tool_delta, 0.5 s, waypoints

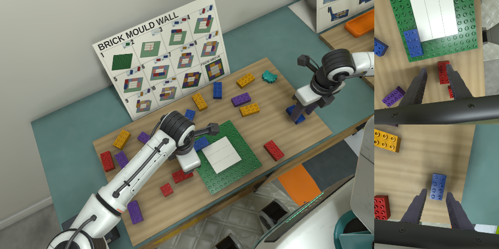R 331 775 392, 0 100 0, 91 0 42, 46. L -53 754 226, 0 100 1, 43 1 -90, 45. Base. Camera 834, -6 90 43, 100 6 0

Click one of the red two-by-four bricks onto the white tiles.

R500500499500500500500 L476518520499499501500 B500500500
